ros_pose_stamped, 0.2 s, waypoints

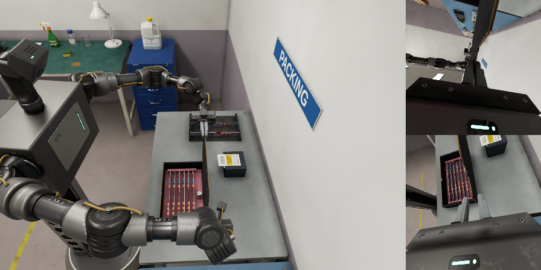R 676 -206 261, -11 70 -71, 99 14 -2, 20. L 623 174 294, 13 -97 -21, 99 13 2, 4. Base. Camera 664 -607 1086, -4 70 -71, 100 8 2
right_pose: {position: {x: 0.6762, y: -0.2065, z: 0.2615}, orientation: {x: -0.610, y: -0.693, z: -0.243, w: 0.297}}
right_gripper: {position: 0.0205}
left_pose: {position: {x: 0.6231, y: 0.1741, z: 0.2945}, orientation: {x: 0.517, y: 0.579, z: -0.408, w: 0.479}}
left_gripper: {position: 0.0041}
base: {forward: 0.0000, left: 0.0000, turn_left: 0.000}

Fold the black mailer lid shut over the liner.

right_pose: {position: {x: 0.6751, y: -0.2058, z: 0.2623}, orientation: {x: -0.611, y: -0.691, z: -0.248, w: 0.297}}
left_pose: {position: {x: 0.6147, y: 0.1741, z: 0.2932}, orientation: {x: 0.552, y: 0.546, z: -0.361, w: 0.516}}
left_gripper: {position: 0.0070}
base: {forward: -0.0002, left: 0.0000, turn_left: -0.001}
